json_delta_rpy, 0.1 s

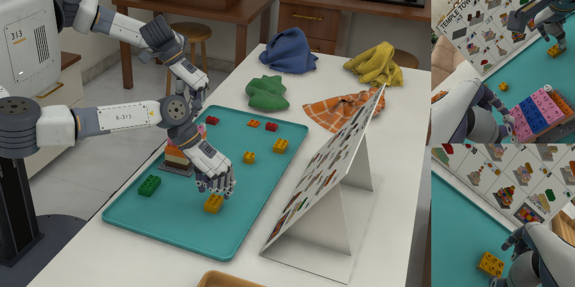R 699 -99 52, 0 0 -100, 100 -1 0, 30, tips 15 16 124, 15 78 125, 6 43 74, -10 40 66, -21 39 59. L 547 100 134, 0 0 -100, -100 2 0, 4, tips 15 -32 124, 16 -58 126, 7 -44 63, -10 -42 56, -22 -41 52. Camera 1073 -1005 800, -32 78 -53, 92 39 2

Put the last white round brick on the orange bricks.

{"left": {"position": {"x": -4.7, "y": -20.6, "z": 0.1}, "rotation": {"roll": 0.0, "pitch": 0.0, "yaw": 0.5}, "grip": 0.00, "middle": {"middle_x": 0.0, "middle_y": -1.1, "middle_z": -0.3}, "little": {"little_x": -0.5, "little_y": -1.3, "little_z": -1.3}}}
